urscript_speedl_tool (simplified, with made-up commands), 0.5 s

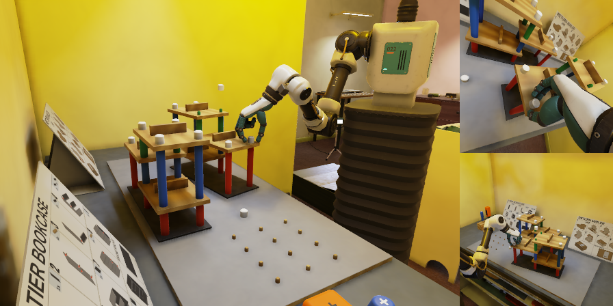R 75 257 1004, 0 100 0, -100 0 3, 30, tips 15 24 124, 24 69 125, 6 69 125, -10 40 66, -21 39 60. Base. Camera 450, 0 30 96, 100 -1 0

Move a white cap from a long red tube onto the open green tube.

speedl(in_tool([0.000, 0.000, 0.002, 0.00, 0.00, 0.00]), a=5)
rq_move(203)
set_thumb([0.000, 0.012, 0.000])
set_index([0.000, -0.009, 0.000])
set_middle([0.002, -0.010, 0.000])
set_ring([0.000, 0.000, 0.000])
set_little([0.000, 0.000, 0.000])
set_base([0.000, 0.000, 0.000])
